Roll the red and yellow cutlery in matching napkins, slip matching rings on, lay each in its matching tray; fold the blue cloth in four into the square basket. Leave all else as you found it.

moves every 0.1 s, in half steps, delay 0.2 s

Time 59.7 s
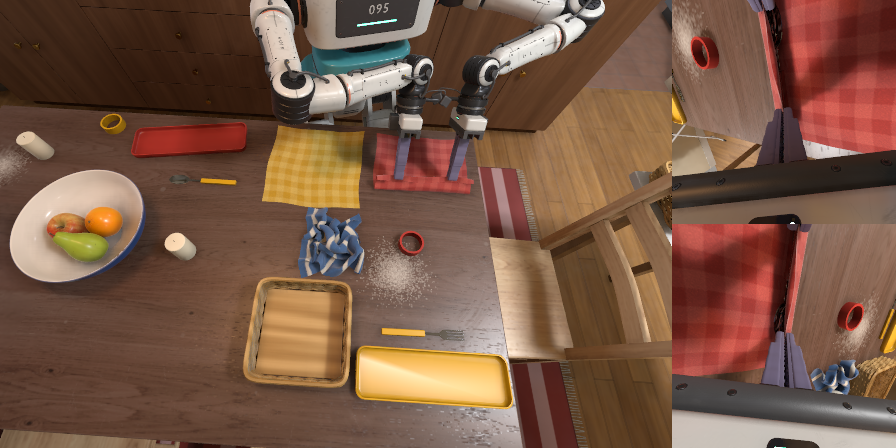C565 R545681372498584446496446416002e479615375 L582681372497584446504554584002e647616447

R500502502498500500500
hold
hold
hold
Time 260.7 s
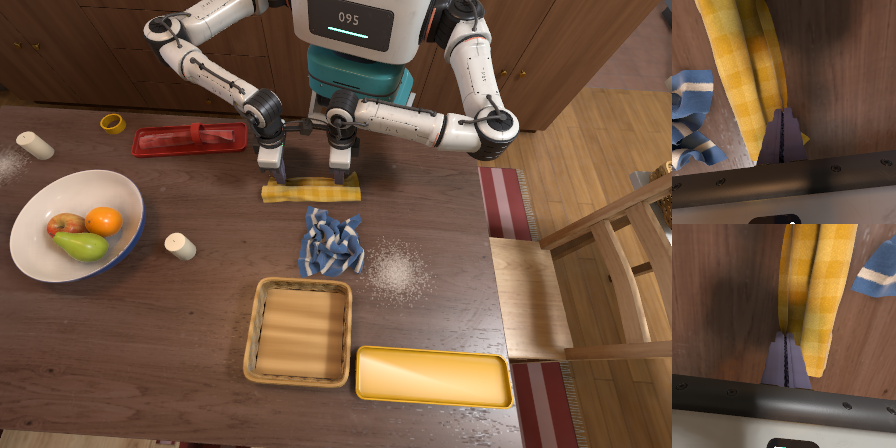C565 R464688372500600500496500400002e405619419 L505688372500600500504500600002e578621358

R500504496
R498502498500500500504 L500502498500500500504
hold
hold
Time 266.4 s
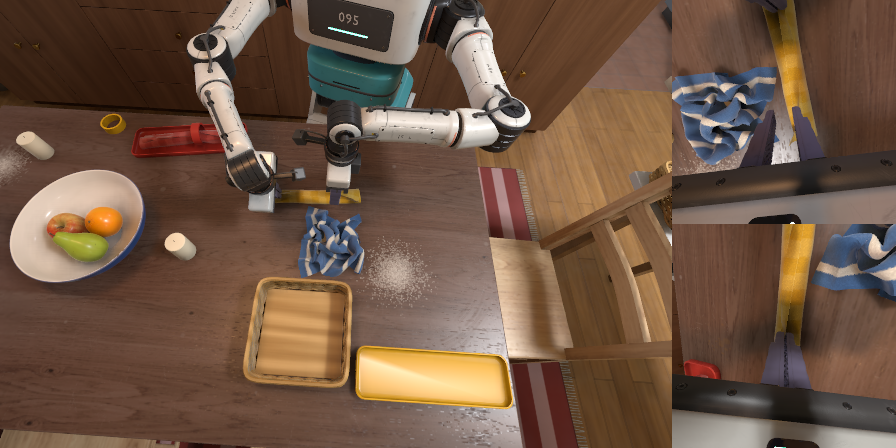C565 R463682357502593537496537407002e433616402 L501673352493600501504499600035e580613358

L461488518501500526500
L465488517501500524503
L475492513501500518500
L486496507502502512500
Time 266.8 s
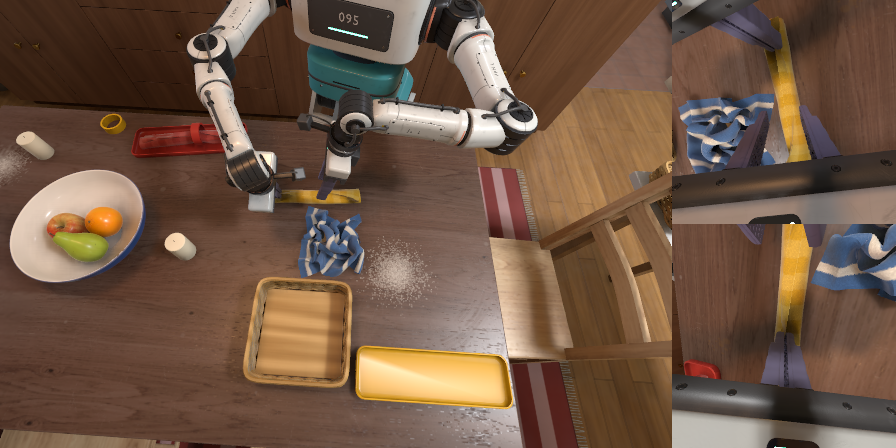C565 R463681357502593537496537407002e433616402 L492670356473596501504500600050e584616358

hold
hold
L500500500
hold
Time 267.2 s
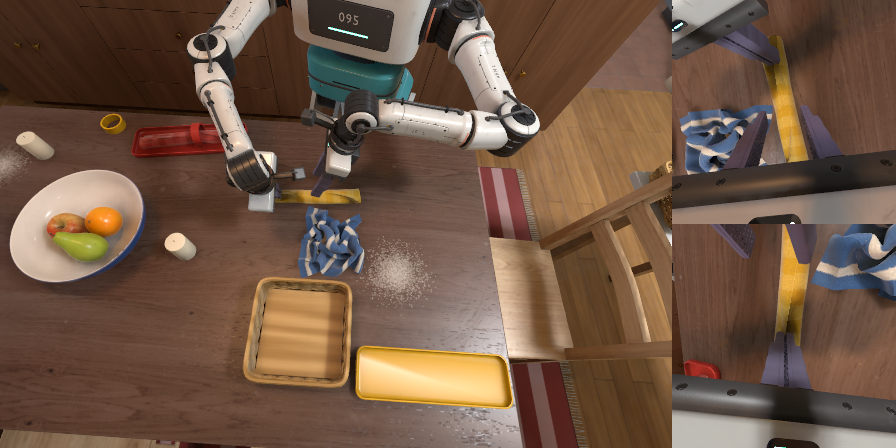C565 R463682357502593537496537407002e433616402 L490669357466594502505500600050e587618359

hold
L496504500
L490510502500500500503
L480520501
L472528499500498500505
L468532499
L466534501e470508497
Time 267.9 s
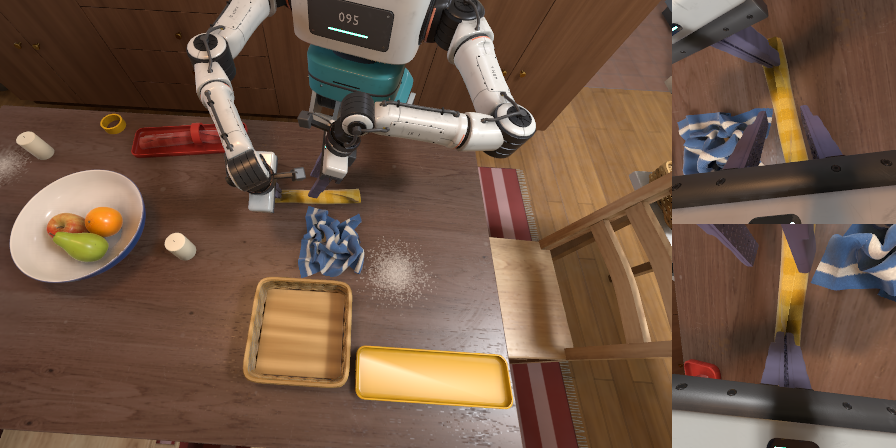C565 R463681357502593537496537407002e433616402 L487672358466594502505500600050e585619359

L474532501
L482528499
L490526500
L496524500
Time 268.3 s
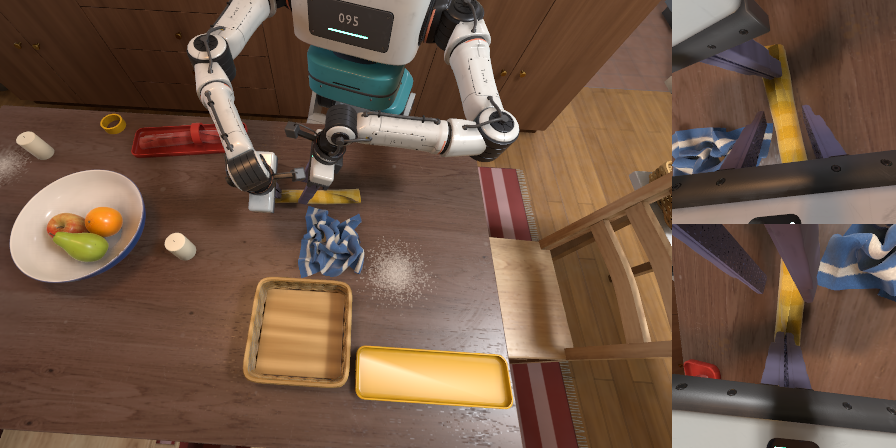C565 R463682357502593537496537407002e433616402 L480679358466594501504500600055e578622358

L498520500
L498516500
L500512500
L500508500
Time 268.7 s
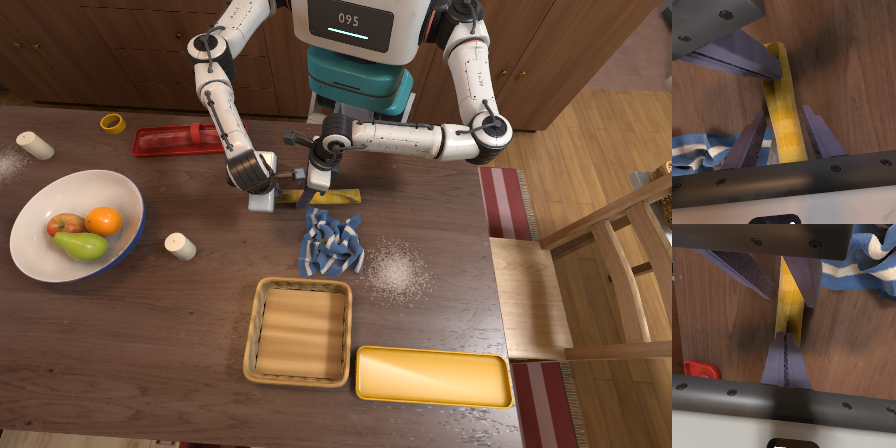C565 R463681357502593537496537407002e433616402 L479684357466594501504500600055e577624358

L500504500
hold
hold
L500500500500500500494
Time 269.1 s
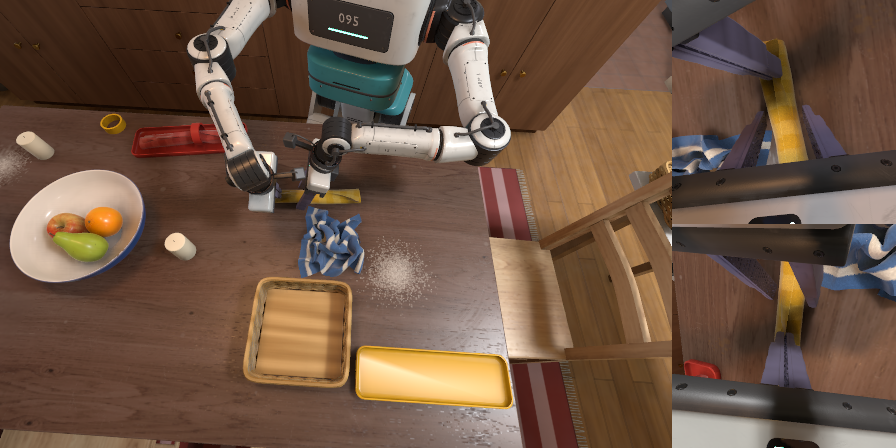C565 R463681357502593537496537407002e433616402 L479686357466594501504500600055e577625358

hold
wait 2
L500500500500500500494
hold
L500500500500500500494
